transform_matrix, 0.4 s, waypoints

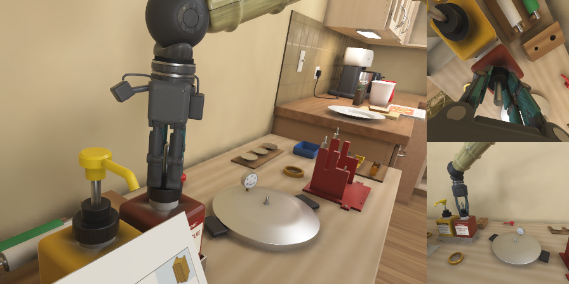R 719 150 212, 0 1 -100, 59 -81 0, 32. Camera 420 479 418, 52 -79 -32, -81 -57 11
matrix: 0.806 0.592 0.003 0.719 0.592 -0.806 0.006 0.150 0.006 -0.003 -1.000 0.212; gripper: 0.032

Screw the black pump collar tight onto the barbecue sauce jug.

matrix: 0.952 -0.306 -0.007 0.716 -0.306 -0.952 -0.004 0.149 -0.005 0.006 -1.000 0.210; gripper: 0.000
